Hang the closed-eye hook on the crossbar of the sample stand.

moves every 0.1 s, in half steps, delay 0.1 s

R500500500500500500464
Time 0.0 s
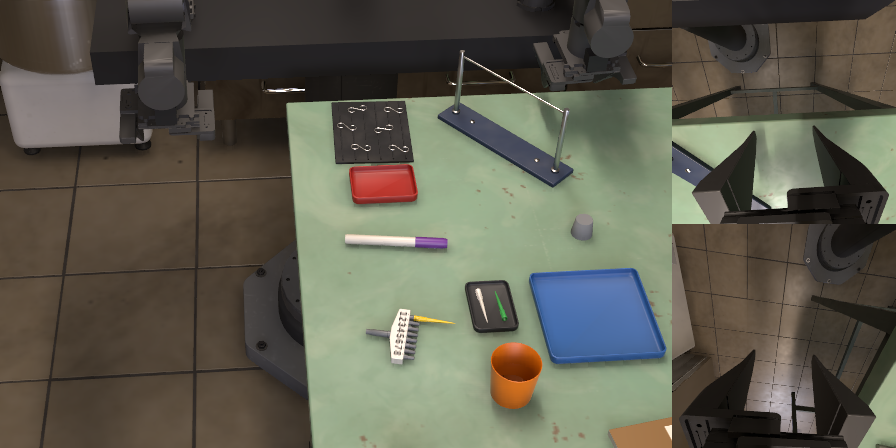C544 R443759560501600500600499509075 L590759594501600499600499507075

R518488498498502499500
R546468497496504499500
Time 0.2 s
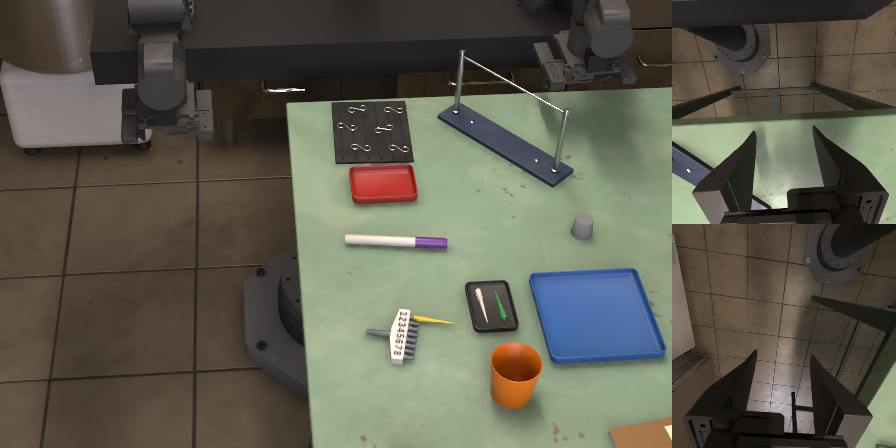C544 R444759560501600500599499489049 L590759595501600499600499507075

R578458494496506500500
R602462493497508503500
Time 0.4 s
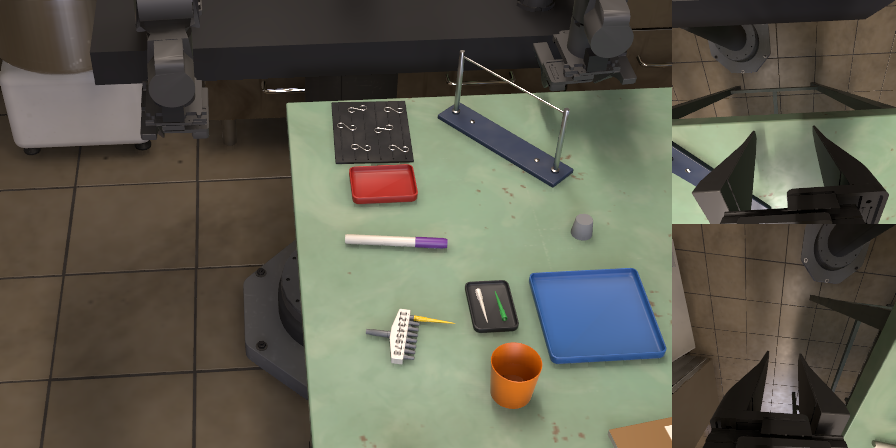C544 R450756560501600500600499507039 L590759594501600499600499507075

R614472493497510503500
R617482497499510502500
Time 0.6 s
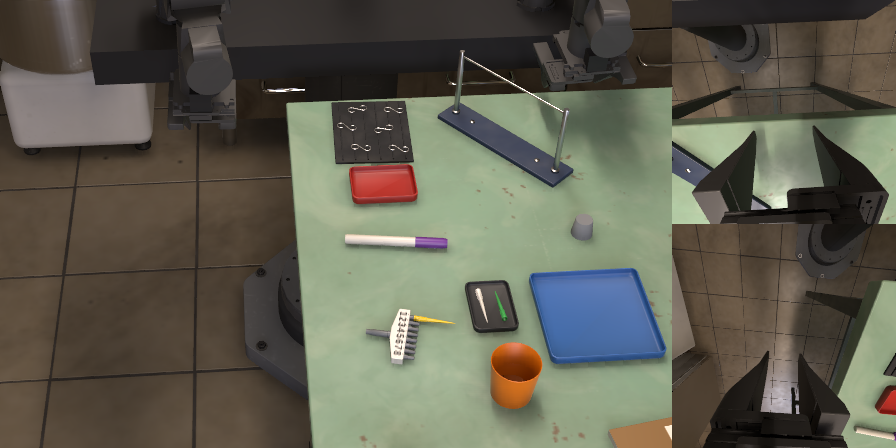C544 R461752559500600498600500503039 L590759594501600499600499507075

R618490499499510502500
R620496500499510502500
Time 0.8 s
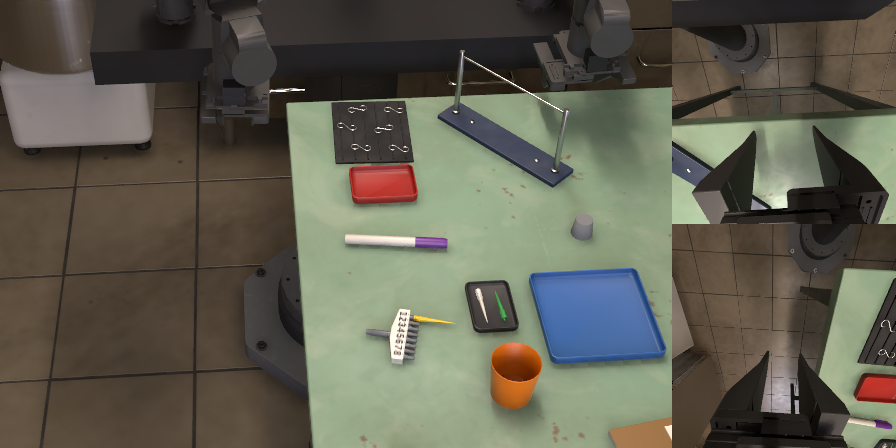C544 R473750559501600497600499500039 L590759594501600499600499507075

R622502501499510504500
R620506500499510504500
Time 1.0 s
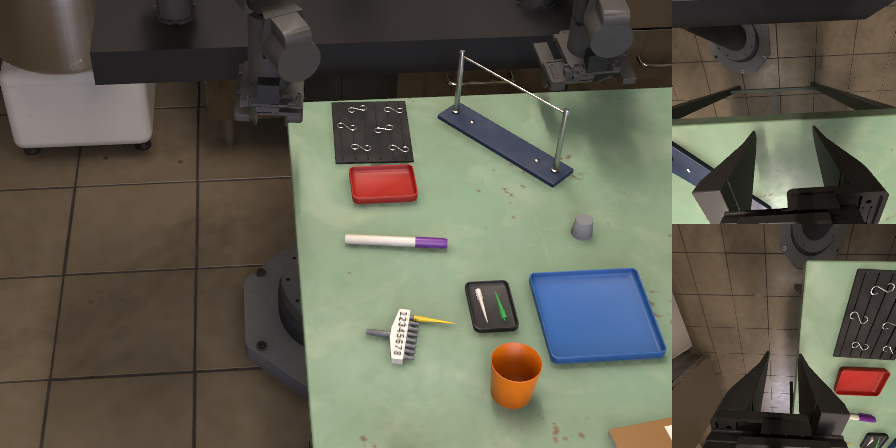C544 R485750559500600496600500496039 L590759594501600499600499507075

R617512499499510504500
R608516499499510502500
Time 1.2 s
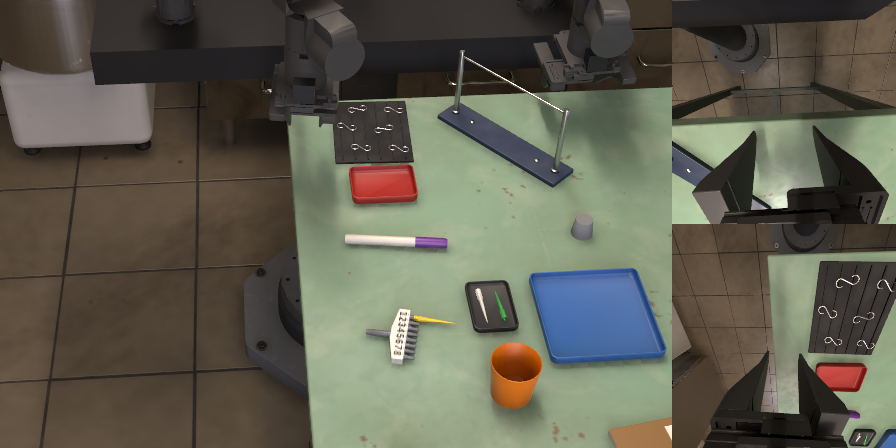C544 R496751558500600495600500493039 L590759594501600499600499507075

R588522500
R566524502
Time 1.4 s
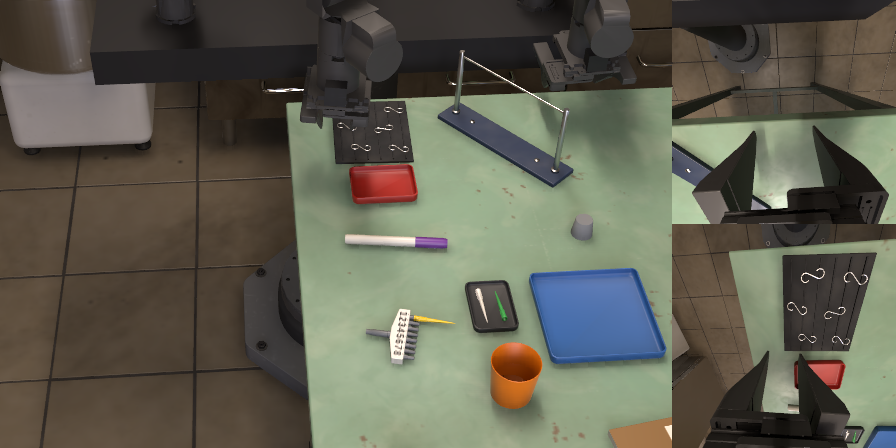C544 R506752558500600495600499490039 L590759594501600499600499507075

R539522505
R518514503
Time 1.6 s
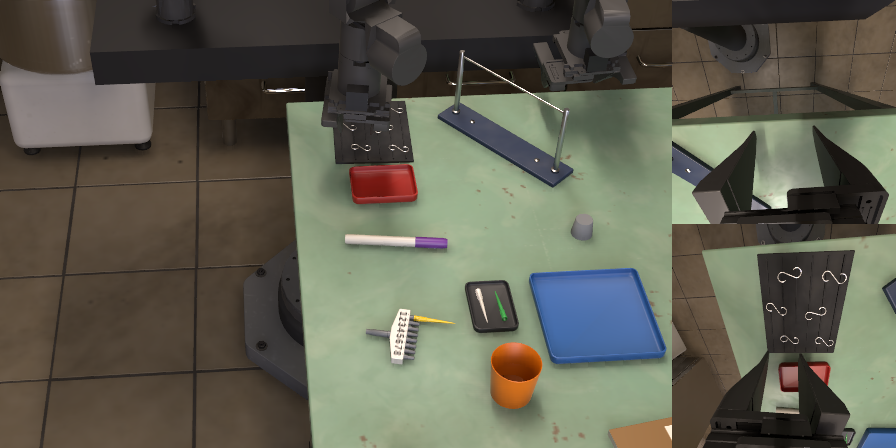C544 R510754558500600495600500490039 L590759594501600499600499507075

hold
hold
